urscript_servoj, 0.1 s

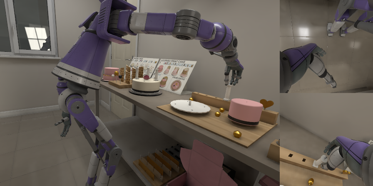R joints 102 70 -88 70 81 -45 13, 578 -503 964, 0 0 -100, 99 -15 0, 38, tips 15 20 125, 24 73 125, 6 73 125, -10 40 66. L joints -20 18 -2 51 65 -43 -15, -192 225 534, -69 -60 -40, -40 -14 90, 96, tips 15 12 123, 21 -106 124, 4 -106 125, -13 -107 122. Torso joints 461. Base. Camera -303 -889 1079, 56 79 -24, 82 -57 6
servoj([1.7745, 1.2172, -1.5309, 1.2284, 1.4146, -0.7897, 0.2269]) # right
rq_move(153) # right
set_thumb([0.015, 0.020, 0.125]) # right
set_index([0.024, 0.073, 0.125]) # right
set_middle([0.006, 0.073, 0.125]) # right
set_ring([-0.010, 0.040, 0.066]) # right
servoj([-0.3506, 0.3065, -0.0421, 0.8836, 1.1346, -0.7492, -0.2549]) # left
rq_move(0) # left
set_thumb([0.015, 0.012, 0.123]) # left
set_index([0.021, -0.106, 0.124]) # left
set_middle([0.004, -0.106, 0.125]) # left
set_ring([-0.013, -0.107, 0.122]) # left
set_torso([0.461])
set_base([0.000, 0.000, 0.0000])

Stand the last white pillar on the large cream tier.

servoj([1.7348, 1.2059, -1.5345, 1.2151, 1.4105, -0.7447, 0.2328]) # right
set_thumb([0.015, 0.020, 0.124]) # right
set_index([0.024, 0.072, 0.125]) # right
set_ring([-0.010, 0.040, 0.065]) # right
